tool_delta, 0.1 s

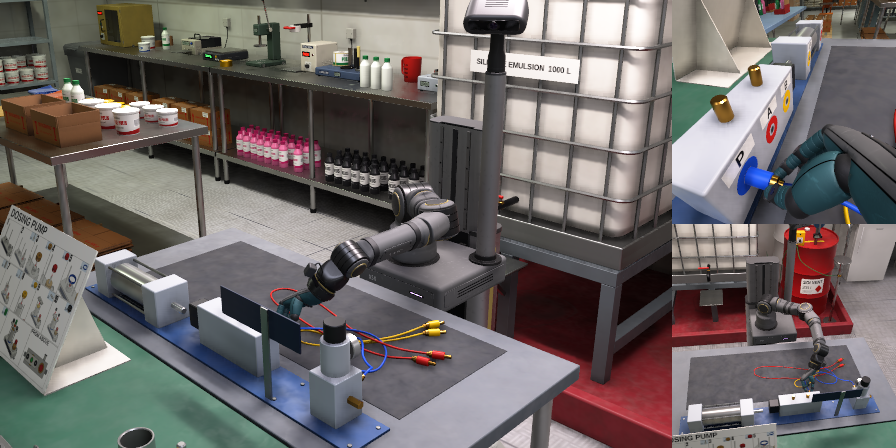R -130 758 1400, -38 71 -60, -65 25 71, 1, tips 13 31 104, 14 51 106, 6 38 53. Base. Camera 1696, -1 34 94, 100 2 0

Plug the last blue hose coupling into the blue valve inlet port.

R501500500500500500499t500499500i500501500m500500500 B500500500
